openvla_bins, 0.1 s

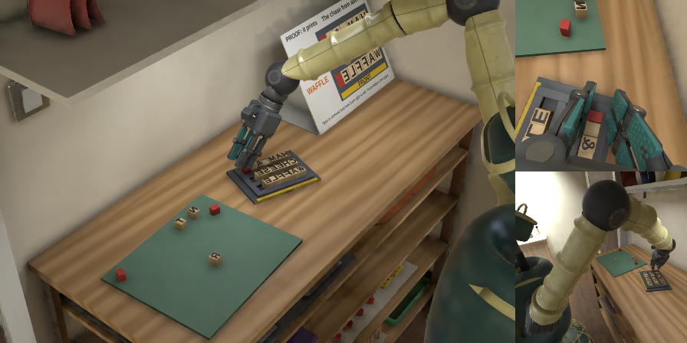R -40 -35 1856, -44 84 31, -51 -52 69, 26. Base. Camera 1150, 0 -80 -60

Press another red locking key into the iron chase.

126 127 123 128 124 125 60 128 128 128
